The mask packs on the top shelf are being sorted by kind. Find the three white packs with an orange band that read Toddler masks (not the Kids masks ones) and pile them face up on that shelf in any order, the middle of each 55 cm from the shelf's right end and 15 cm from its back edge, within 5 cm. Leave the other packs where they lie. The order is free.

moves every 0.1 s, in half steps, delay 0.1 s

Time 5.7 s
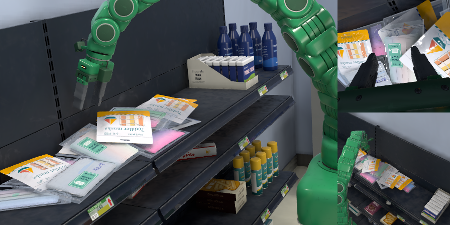C516 R430599606464593505555517582062e521515608

R442538440476492509500
R453528451480492508500
R467518466485494508500
R478512478490496505500
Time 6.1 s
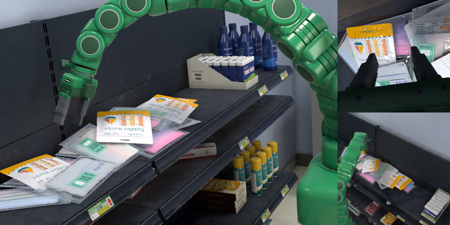C516 R419606594460591488549532581062e512525609

R491506490
hold
R501500498499500502500
hold
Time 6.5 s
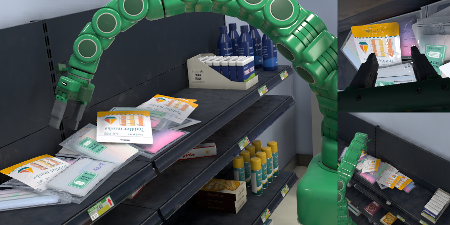C516 R417607592459590485548536580062e510527610

R498504499
R492520491
R487538481502502501500
R485550476501504503500
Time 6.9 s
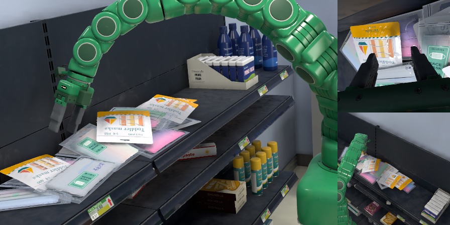C516 R416610591458590485548536580062e509528609

R484550478
R487542483
R485534487501502503500
R486532491
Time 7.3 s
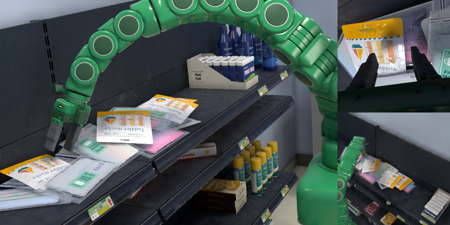C516 R413621586457589486549536579062e504534605

R487532494
R487528496
R489524496
R494514498
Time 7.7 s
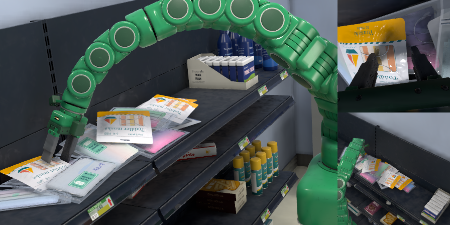C516 R410628585457589487549535579062e501539602

R498502499
R498498499500500500497
R500498500
R499500502499500502497
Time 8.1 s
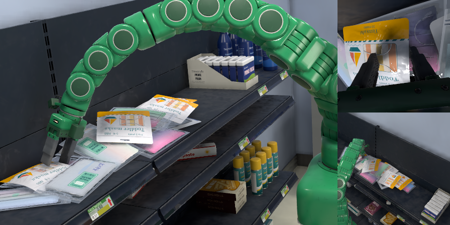C516 R409629584457589487550535579059e500540602

R499500502
R500500500500500500497
hold
R500500500498500499497
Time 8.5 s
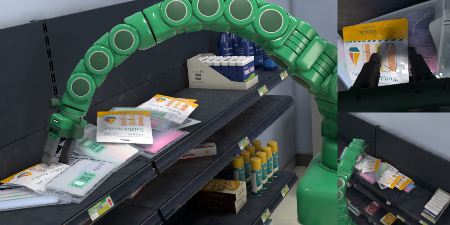C516 R409629585457589487549536579053e500540602

R503500505
R507504511500500500497
R508506513
R510506514500500500497
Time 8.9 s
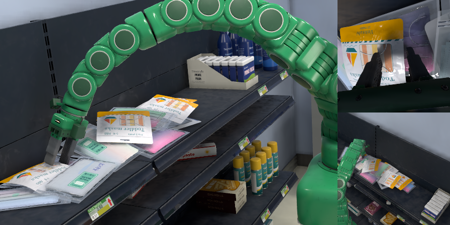C516 R410630586457589487549536579047e500540603

R511508516
R509508516500500500497
R508506509
R505504504501500498497
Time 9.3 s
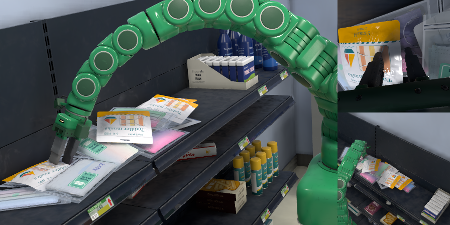C516 R412631589456589486549537579041e502540607

hold
R502504501501500498497
hold
R501504498500500500497
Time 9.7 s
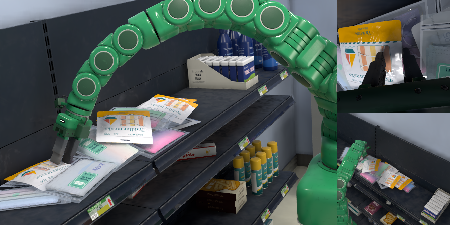C516 R412631590457589486550536579034e502540607

hold
R502502501500500500497
hold
R500502500501498498497
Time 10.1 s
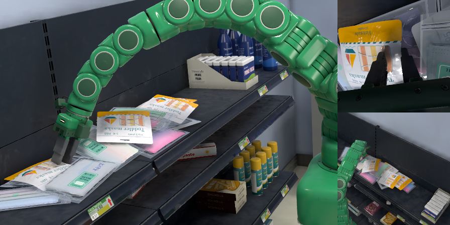C516 R412631590456589486550537579029e502540607

hold
R501502498502500501497
hold
R500502500500500500497
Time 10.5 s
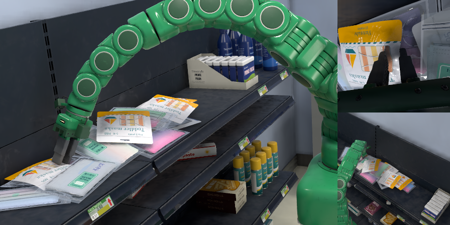C516 R412631589456589487549536579024e502540607

hold
R500502500500500500497
hold
R500500500501500498497
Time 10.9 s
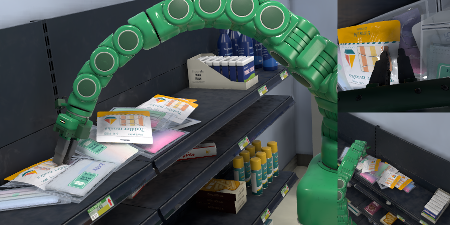C516 R412631589456589486549536579019e502540607

hold
R500502500500500500497
hold
R500500500500500500497
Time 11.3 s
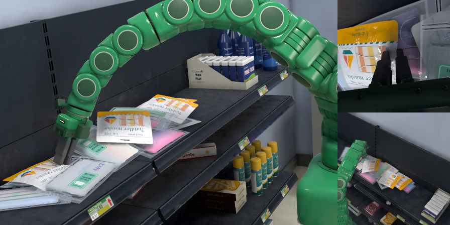C516 R412631590457589487550536579013e501540607

hold
R501500498500500500497
hold
R500500500500500500497
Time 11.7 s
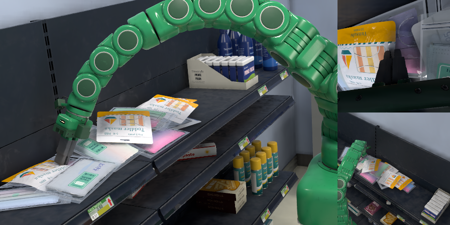C516 R412631589457589487550536579006e501540607

hold
hold
hold
hold
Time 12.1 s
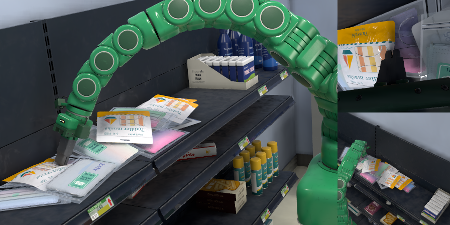C516 R412631589457589486549536579002e502540607

R500502500500500500507
hold
hold
hold
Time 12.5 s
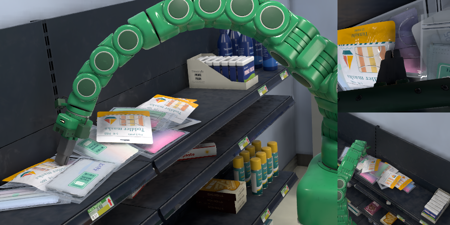C516 R412631589457589486549536579002e502540607

hold
hold
hold
hold
hold
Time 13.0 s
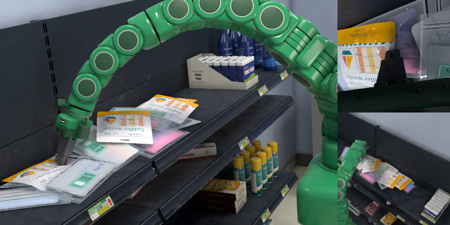C516 R412631589457589486550536579002e502540607

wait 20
R497498497494498504514
R494494492490496509530
R495492490490496509500
R493490489492498506524
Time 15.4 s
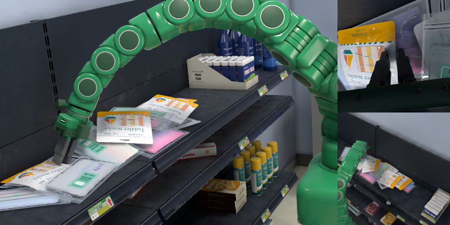C516 R412631588454587482547541578025e503540609

R490490486
R490492486503500499518
R490494486508502494500
R492498487511504491500
